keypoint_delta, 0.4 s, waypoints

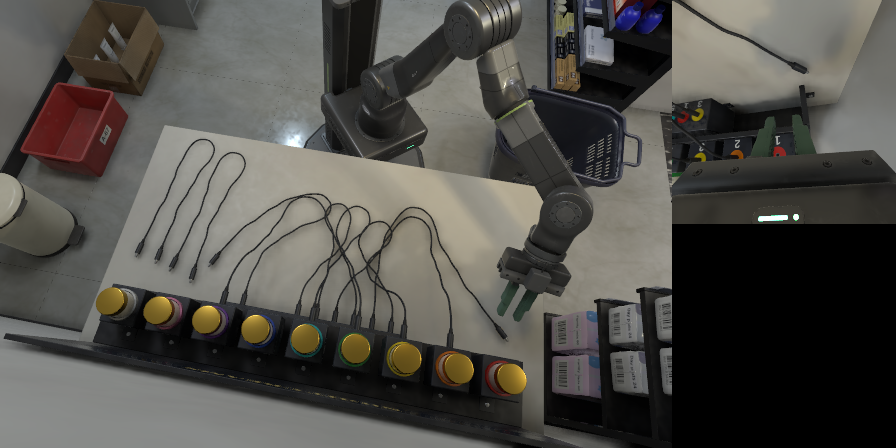R 349 770 104, -24 70 -67, 95 1 -33, 21. Base. Camera 882, 1 94 35, 100 -1 0

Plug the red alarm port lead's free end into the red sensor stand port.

R546533465499502502498501501 B500500500
